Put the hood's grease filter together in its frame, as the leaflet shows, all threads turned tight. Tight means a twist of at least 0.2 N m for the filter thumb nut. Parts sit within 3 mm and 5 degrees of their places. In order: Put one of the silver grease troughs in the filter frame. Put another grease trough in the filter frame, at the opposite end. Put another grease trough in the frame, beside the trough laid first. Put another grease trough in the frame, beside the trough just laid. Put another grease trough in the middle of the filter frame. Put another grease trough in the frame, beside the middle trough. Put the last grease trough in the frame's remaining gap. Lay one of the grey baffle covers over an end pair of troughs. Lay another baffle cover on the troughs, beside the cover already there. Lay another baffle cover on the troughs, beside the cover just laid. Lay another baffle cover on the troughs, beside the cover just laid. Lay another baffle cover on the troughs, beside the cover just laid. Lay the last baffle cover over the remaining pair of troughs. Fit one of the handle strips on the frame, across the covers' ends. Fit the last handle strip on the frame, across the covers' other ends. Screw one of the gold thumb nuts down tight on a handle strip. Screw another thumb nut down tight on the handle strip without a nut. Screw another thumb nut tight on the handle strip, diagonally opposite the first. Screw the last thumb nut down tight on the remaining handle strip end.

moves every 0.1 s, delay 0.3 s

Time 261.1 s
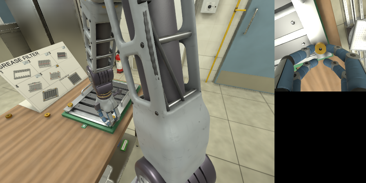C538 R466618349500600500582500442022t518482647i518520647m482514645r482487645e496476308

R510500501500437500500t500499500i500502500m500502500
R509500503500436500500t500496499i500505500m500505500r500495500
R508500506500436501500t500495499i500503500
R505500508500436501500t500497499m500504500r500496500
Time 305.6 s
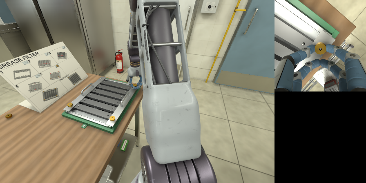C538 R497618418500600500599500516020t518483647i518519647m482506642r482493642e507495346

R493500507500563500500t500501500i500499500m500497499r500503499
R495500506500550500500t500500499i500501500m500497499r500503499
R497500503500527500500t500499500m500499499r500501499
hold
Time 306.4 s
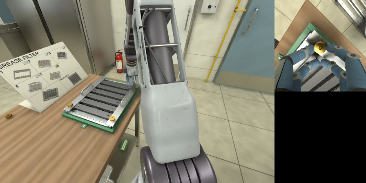C538 R492618420500600500537500407024t518480647i518521647m482508643r482491643e505497348

R501500500500496500500t501500500i500499500m500509503r500492503
R503500497500475500500t500501500r500495502
R505500494500452500500m500503501r500497501
R507500493500440500500m500502500
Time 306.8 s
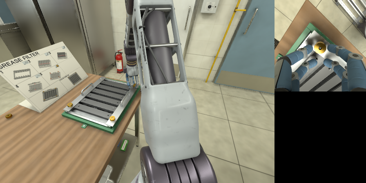C538 R492618420500600500538500407032t518476646i518524646m482517645r482483645e505497348

R509500495500437500500
R510500497500436500500r500499500
R510500499500436500500
R509500501500436500500
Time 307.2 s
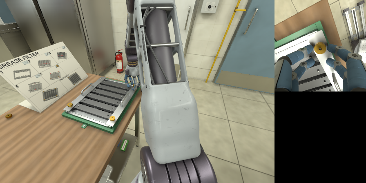C538 R493618419500600500580500440030t518477646i518523647m482522647r482478647e506496347

R509500503500437501500
R508500505500437501500
R507500507500436501500
R505500508501436500500
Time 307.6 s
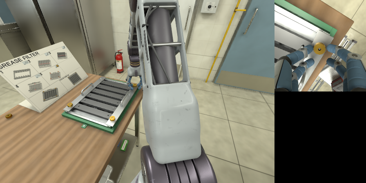C538 R497618418501600500597499525030t518477646i518523647m482523646r482477647e507496346

R504500509501436500500
R501500509500436500500
R499501509500436500500
R497500509500437500500
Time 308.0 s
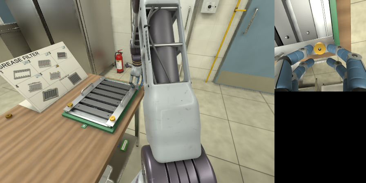C538 R500618420500600500542500591030t518477646i518523647m482523646r482477647e509497348

R495500509500437500500
R493500507500436500500
R492500505500436501500
R491500503500436501500
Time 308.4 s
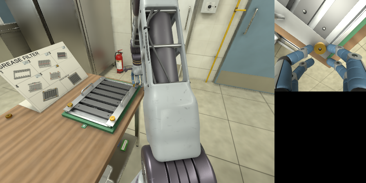C538 R500618424500600500455500589030t518477646i518523647m482523646r482477647e509498350

R490501502500436500500
R490500500501436500500
R491499497501437500500t500501500i500497500m500499500r500502500
R492499495500437501500t500505500i500494500m500495500r500505500
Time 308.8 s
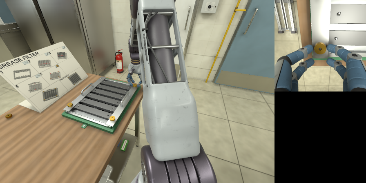C538 R497618426500600500402500521030t518477646i518523647m482523646r482477647e507500351

R493500494500436500500
R495501492500436500500t500505500m500495500r500505500
R497500492500445500500t500506498i500488496m500491497r500509497
R500500498500486500500t500518491i500470485m500474487r500527487
